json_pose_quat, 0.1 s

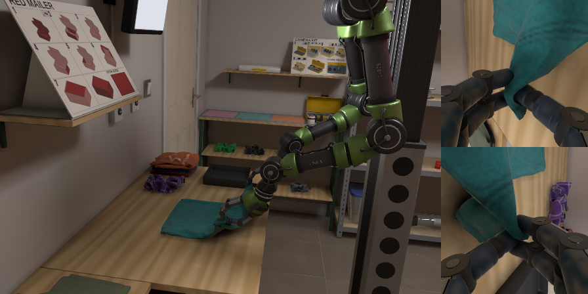R 372 -156 97, 83 0 -56, 56 0 83, 0, tips 0 -3 145, 12 7 148, -12 0 145. L 427 197 97, 83 0 -56, -56 0 -83, 0, tips 0 5 145, 12 -9 146, -12 -8 147. Base. Camera 262 1415 678, 15 -95 -27, -99 -17 4
{"right": {"position": [0.372, -0.156, 0.097], "rotation": [0.332, 0.624, 0.624, 0.331], "gripper": 0.000, "thumb": [0.000, -0.003, 0.145], "index": [0.012, 0.007, 0.148], "middle": [-0.012, 0.000, 0.145]}, "left": {"position": [0.427, 0.197, 0.097], "rotation": [0.331, -0.626, 0.624, -0.330], "gripper": 0.000, "thumb": [0.000, 0.005, 0.145], "index": [0.012, -0.009, 0.146], "middle": [-0.012, -0.008, 0.147]}, "base": [0.000, 0.000, 0.000]}

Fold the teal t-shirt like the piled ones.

{"right": {"position": [0.387, -0.157, 0.085], "rotation": [0.326, 0.628, 0.627, 0.326], "thumb": [0.000, 0.019, 0.132], "index": [0.012, -0.015, 0.137], "middle": [-0.012, -0.012, 0.138]}, "left": {"position": [0.442, 0.198, 0.084], "rotation": [0.325, -0.629, 0.627, -0.326], "thumb": [0.000, -0.018, 0.132], "index": [0.012, 0.006, 0.139], "middle": [-0.012, 0.011, 0.137]}}
